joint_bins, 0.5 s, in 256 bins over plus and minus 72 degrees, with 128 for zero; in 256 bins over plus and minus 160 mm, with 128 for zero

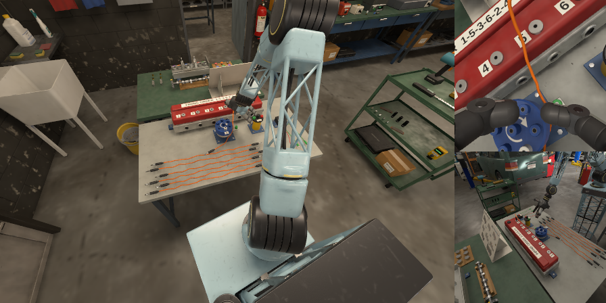R joints 34 39 14 115 17 -10 98, 765 -275 224, 57 -16 -80, -67 -65 -35, 21, tips 0 -23 157, 30 125 157, 0 21 160, -30 125 157. Torso joints 633. Base. Camera 6 170 975, 53 -27 -81, -45 -89 0

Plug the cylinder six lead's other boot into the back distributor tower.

99 127 100 123 129 155 144 35 128 128 128 128 128 128 128 128 128 128 128 128 128 128 128 128
